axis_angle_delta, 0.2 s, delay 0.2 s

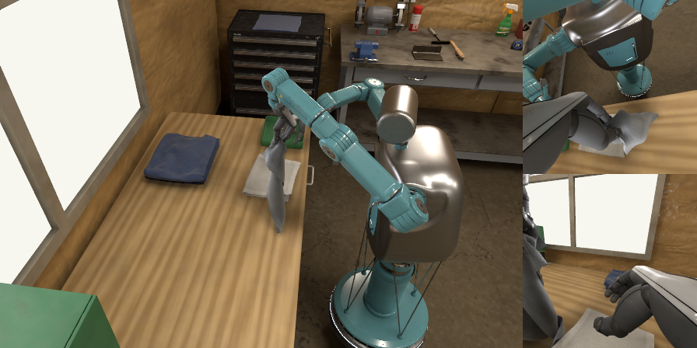R 505 -205 1032, 20 65 -73, 97 -3 24, 39, tips 15 20 124, 21 74 125, 4 74 125. L 533 17 1173, 38 27 -88, 74 49 47, 0, tips 22 -43 123, 20 -58 126, 4 -50 123. Base. Camera 409 1161 1979, 12 -76 -64, -99 -16 1

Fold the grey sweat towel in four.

right position: 0.0 0.0 0.0; gripper: 3.9; thumb: 0.0 0.0 0.0; index: 0.0 0.0 0.0; middle: 0.0 0.0 0.0
left position: 0.0 0.1 0.0; rotation: 0.13 -0.17 -0.98 14.6; thumb: -0.2 -3.3 -1.9; index: 0.0 2.8 -1.4; middle: 0.0 0.7 -0.4
